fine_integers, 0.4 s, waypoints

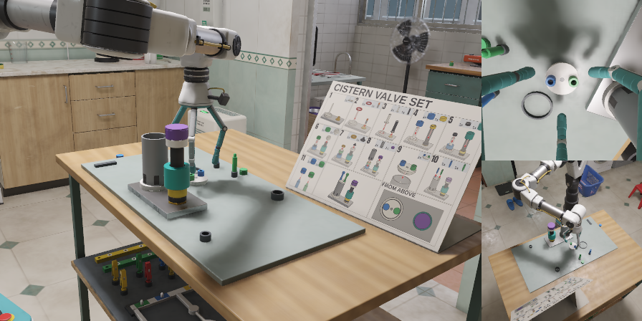R 421 -458 867, 0 0 -100, -90 43 0, 87, tips 0 -50 200, 43 25 199, -43 25 200. Base. Camera -410 -1215 1240, 76 57 -31, 61 -80 3
42103,-45797,86651,16694,-26594,-31,8671,0,-4987,19978,4300,2493,19944,-4301,2489,19985,0,0,0

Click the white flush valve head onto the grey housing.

42094,-46055,83782,16689,-26596,-33,7073,0,-4088,19978,3601,2074,19946,-3500,2071,19987,-4,10,2
